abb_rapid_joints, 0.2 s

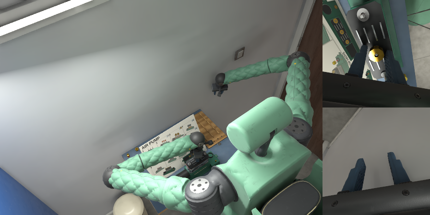R joints 88 57 -120 93 -112 53 -102, 807 -482 123, 24 -14 -96, 50 86 0, 41. L joints 61 32 -97 130 -123 89 159, 444 -4 154, 0 0 -100, -86 52 0, 32. Torso joints 897. Base. Camera -205 496 1636, 58 -28 -76, -53 -84 -10
T_ROB_R: MoveAbsJ [88.1,57.1,-120.5,93.4,-112.3,53.0,-101.5], vmax, fine, tool0;
T_ROB_R: g_MoveTo 41.2;
T_ROB_L: MoveAbsJ [61.5,31.7,-97.1,129.8,-123.1,89.3,158.8], vmax, fine, tool0;
T_ROB_L: g_MoveTo 32.0;
Set_torso [896.5];
Set_base [0.0,0.0,0.0];

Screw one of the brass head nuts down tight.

T_ROB_L: MoveAbsJ [61.5,31.7,-97.1,129.9,-123.1,89.3,158.6], vmax, fine, tool0;
T_ROB_L: g_MoveTo 0.0;
